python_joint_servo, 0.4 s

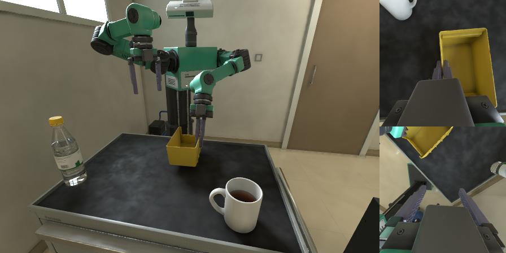R joints 50 120 -20 135 127 -98 30, 283 -352 252, 0 0 -100, 0 -100 0, 80. L joints 93 -15 -108 75 72 -53 55, 474 -255 77, 35 -35 -87, -71 -71 0, 3. Torso joints 868. Camera 911 -578 383, -77 50 -40, 55 83 -1
right.servo_j([0.873, 2.087, -0.354, 2.359, 2.218, -1.717, 0.524])
right.gripper.move(0.080)
left.servo_j([1.619, -0.265, -1.879, 1.306, 1.265, -0.923, 0.962])
left.gripper.move(0.003)
torso.move(0.868)

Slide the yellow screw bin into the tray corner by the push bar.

right.servo_j([0.872, 2.086, -0.351, 2.360, 2.219, -1.717, 0.526])
left.servo_j([1.636, -0.085, -1.891, 1.421, 1.261, -0.880, 0.902])
left.gripper.move(0.000)
